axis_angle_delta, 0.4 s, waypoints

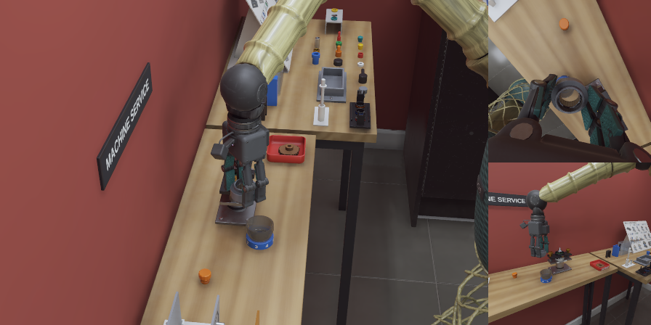R 691 93 150, 0 -1 -100, 61 -79 1, 55. Camera 586 1256 1002, 8 -83 -56, -100 -8 -1

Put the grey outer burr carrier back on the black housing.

position: 2.2 -9.3 4.1; rotation: 0.00 0.02 1.00 38.4; gripper: 4.6
